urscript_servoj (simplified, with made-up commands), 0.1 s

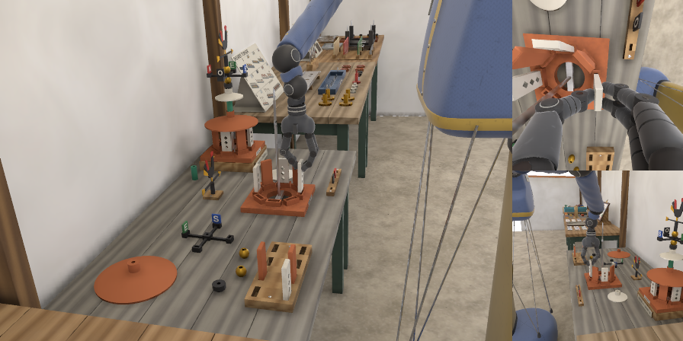R joints 86 59 -121 123 -62 -18 -24, 512 -347 145, -3 1 -100, -99 10 3, 6, tips 0 -14 176, 15 14 178, -15 15 177. Torso joints 841. Base. Camera 326 1248 784, 19 -91 -38, -98 -18 -6
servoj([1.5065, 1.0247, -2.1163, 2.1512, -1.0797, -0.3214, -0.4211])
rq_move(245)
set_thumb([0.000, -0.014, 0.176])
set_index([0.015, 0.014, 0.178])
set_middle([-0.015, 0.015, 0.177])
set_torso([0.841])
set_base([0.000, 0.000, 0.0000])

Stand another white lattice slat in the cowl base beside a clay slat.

servoj([1.4995, 1.0228, -2.1165, 2.1490, -1.0745, -0.3300, -0.4181])
rq_move(255)
set_thumb([0.000, 0.003, 0.168])
set_index([0.015, 0.000, 0.172])
set_middle([-0.015, 0.001, 0.172])
set_base([0.000, 0.000, 0.0005])
